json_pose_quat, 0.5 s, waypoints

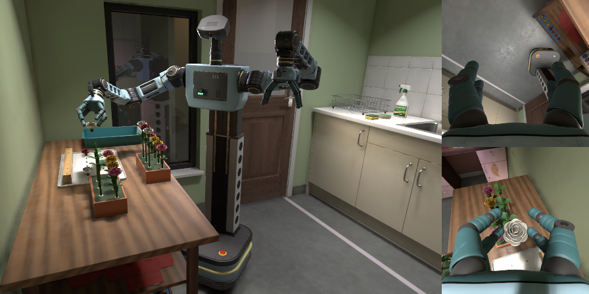R 643 -285 302, 69 46 -56, 55 -83 0, 40, tips 19 -28 131, 19 28 131, -19 28 131, -19 -28 132. L 407 450 417, 0 0 -100, 0 -100 0, 112, tips 19 66 131, 19 -66 131, -19 -66 131, -19 66 131. Base. Camera 1536 712 578, -87 -39 -29, -42 91 3
{"right": {"position": [0.643, -0.285, 0.302], "rotation": [0.137, -0.846, -0.254, -0.449], "gripper": 0.040, "thumb": [0.019, -0.028, 0.131], "index": [0.019, 0.028, 0.131], "middle": [-0.019, 0.028, 0.131], "ring": [-0.019, -0.028, 0.132]}, "left": {"position": [0.407, 0.450, 0.417], "rotation": [0.001, -1.000, 0.000, 0.001], "gripper": 0.112, "thumb": [0.019, 0.066, 0.131], "index": [0.019, -0.066, 0.131], "middle": [-0.019, -0.066, 0.131], "ring": [-0.019, 0.066, 0.131]}, "base": [0.000, 0.000, 0.000]}

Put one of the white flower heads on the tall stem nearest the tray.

{"right": {"position": [0.656, -0.265, 0.289], "rotation": [0.141, -0.842, -0.264, -0.448], "gripper": 0.041, "thumb": [0.019, -0.029, 0.131], "index": [0.019, 0.028, 0.132], "middle": [-0.019, 0.024, 0.130], "ring": [-0.019, -0.024, 0.130]}, "left": {"position": [0.406, 0.450, 0.418], "rotation": [0.000, -1.000, 0.000, 0.001]}}
